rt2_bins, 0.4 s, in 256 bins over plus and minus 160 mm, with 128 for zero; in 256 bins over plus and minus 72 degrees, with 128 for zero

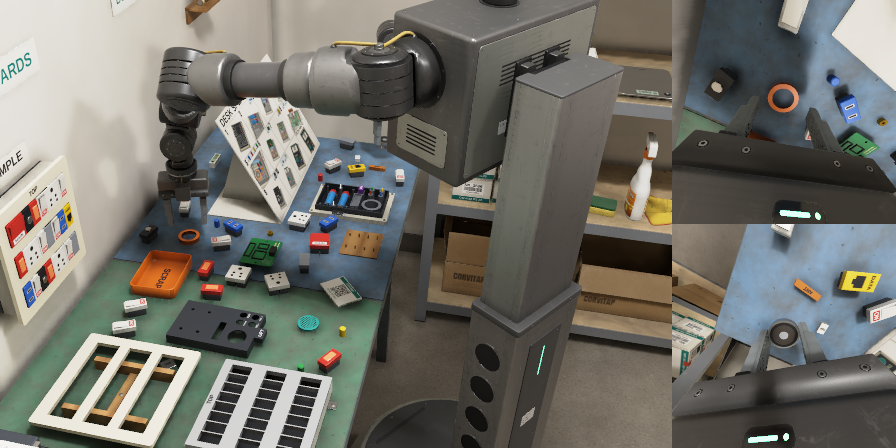R 563 -266 70, 0 0 -100, 18 98 0, 39. L 588 354 56, 0 0 -100, -56 -83 0, 66. Base. Camera -729 1071 1045, 61 -55 -56, -66 -75 2

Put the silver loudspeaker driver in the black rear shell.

0 87 178 147 127 128 151 186 128 128 128 128 128 128 103 128 128 128
